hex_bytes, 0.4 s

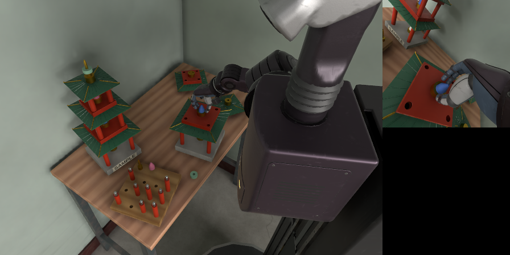R 35 729 764, -1 100 1, -82 -1 57, 30, tips 11 18 104, 20 61 105, 5 60 105, -9 36 47, -19 35 43. Base. Camera 1703, 0 74 68, 100 0 0

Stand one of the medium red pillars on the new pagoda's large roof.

8CE8246B47FD8057AB83A8008008008017F28018008008008017F984A80A7E482F800800800
